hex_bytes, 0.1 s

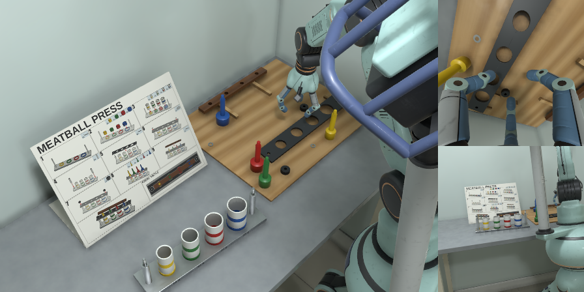R 234 1037 1149, -4 100 5, -68 -6 73, 62, tips 0 -39 146, 34 19 146, -34 20 147. Base. Camera 1128, 0 73 69, 100 0 0

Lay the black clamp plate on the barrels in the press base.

7EC7FD8358067F680690F800800800800800800800800800800800800
